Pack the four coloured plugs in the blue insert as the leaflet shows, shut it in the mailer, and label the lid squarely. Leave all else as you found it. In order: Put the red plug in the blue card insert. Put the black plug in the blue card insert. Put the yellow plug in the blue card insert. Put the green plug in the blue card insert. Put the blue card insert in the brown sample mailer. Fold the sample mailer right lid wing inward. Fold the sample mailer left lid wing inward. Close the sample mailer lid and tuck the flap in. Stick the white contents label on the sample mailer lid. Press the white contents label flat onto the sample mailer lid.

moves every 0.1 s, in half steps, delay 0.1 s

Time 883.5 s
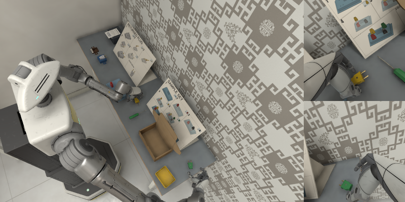C561 R602832305475565572596508526046t512508634i517593635m506547580r489543571e521748253 L507843437500600490411496455029t513481634i517418636m507454577r489457568e398791456

L493502512448498476500r500500501
L491504511447496478500m500500501r500500501
L493506512447496478500
L493506510451498478500
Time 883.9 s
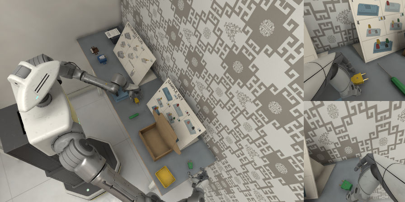C561 R602832305475565572596508526046t512508634i517593635m506547580r489543571e521748254 L506843438516588455411494456029t513480634i516418636m507453580r489457571e387789460

L493506510457498481500
L495504508465498485500
L498502506475498490500
L496502504486500495500
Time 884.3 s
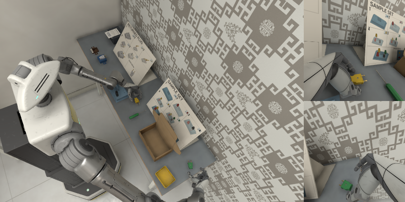C561 R602832305475565572596508526046t512508634i517593635m506547580r489543571e521748254 L506843439528566431410492457029t513480634i516418636m507453580r489457571e384784467

hold
hold
hold
L498500498500498500500t500496500i500505500
